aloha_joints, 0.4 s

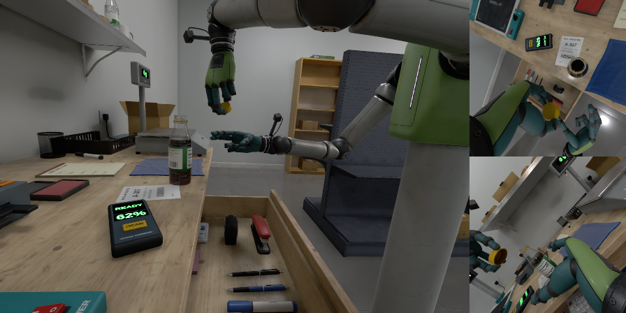R joints 29 11 -50 86 -37 -10 150, 606 127 285, 25 97 0, 96 -25 9, 96, tips 15 -12 123, 24 106 124, 7 106 125, -10 40 66, -21 39 60. L joints 91 36 -78 77 89 -107 130, 598 192 389, -8 -57 -82, 3 -82 57, 33, tips 16 -22 124, 24 -70 125, 6 -70 125, -11 -43 56, -22 -42 50. Camera 351 763 376, 33 -92 -21, -94 -35 6
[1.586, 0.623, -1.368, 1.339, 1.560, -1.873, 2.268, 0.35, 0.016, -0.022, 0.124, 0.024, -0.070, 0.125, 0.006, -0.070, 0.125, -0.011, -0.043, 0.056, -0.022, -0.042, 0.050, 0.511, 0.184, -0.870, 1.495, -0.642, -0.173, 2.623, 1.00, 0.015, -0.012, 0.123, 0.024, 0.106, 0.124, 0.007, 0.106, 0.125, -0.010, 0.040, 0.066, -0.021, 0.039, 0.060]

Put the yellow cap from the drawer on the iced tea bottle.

[1.768, 0.428, -1.705, 1.081, 1.536, -1.874, 2.249, 0.19, 0.017, -0.042, 0.119, 0.023, -0.061, 0.123, 0.005, -0.061, 0.122, -0.011, -0.043, 0.056, -0.022, -0.042, 0.050, 0.648, 0.148, -0.944, 1.327, -0.613, -0.168, 2.608, 1.00, 0.015, -0.013, 0.123, 0.024, 0.106, 0.124, 0.007, 0.107, 0.125, -0.010, 0.040, 0.065, -0.021, 0.039, 0.059]
